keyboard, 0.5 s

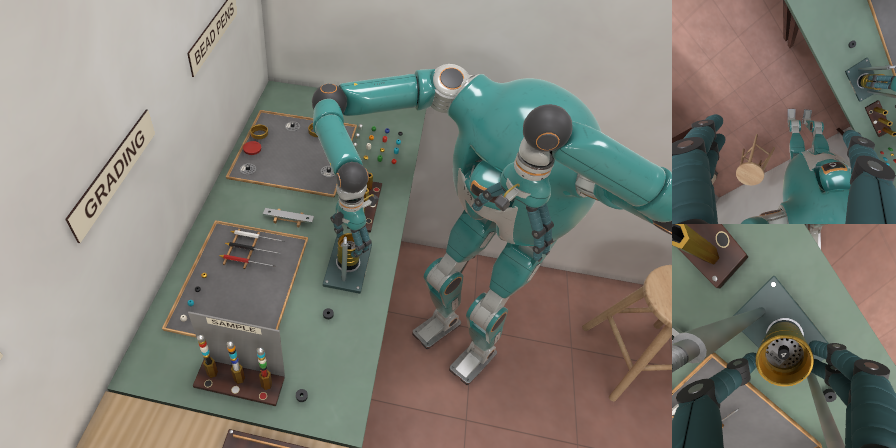R 51 1122 920, 0 100 0, 63 0 -77, 53, tips 0 -35 145, 12 34 146, -12 34 146. L 335 777 679, 0 100 0, -65 0 76, 126, tips 0 75 145, 12 -74 147, -12 -74 147. Base. Camera 1222, 1 75 66, 100 -2 0

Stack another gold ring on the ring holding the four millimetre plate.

R> r2 z11 thumb 0 -13 1 index 0 11 1 middle 0 11 1
